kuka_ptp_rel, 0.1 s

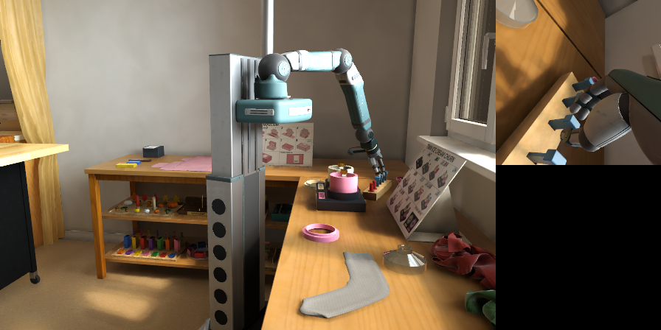R joints -66 77 80 -17 -30, 329 581 828, 32 -1 -95, 2 100 0, 26, tips 15 27 124, 21 67 126, 4 67 125. Torso joints 815. Base. Camera 700 -1274 1224, -50 85 -19, 86 51 -1

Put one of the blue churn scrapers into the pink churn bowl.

PTP_REL {A1 -0.01, A2 -0.03, A3 0.05, A4 -0.03, A5 0.00}
GRIP(24.1)
SET_thumb({thumb_x 0.6, thumb_y 2.2, thumb_z -0.1})
SET_index({index_x 0.0, index_y -3.0, index_z -0.2})
SET_middle({middle_x 0.0, middle_y -2.8, middle_z -0.3})
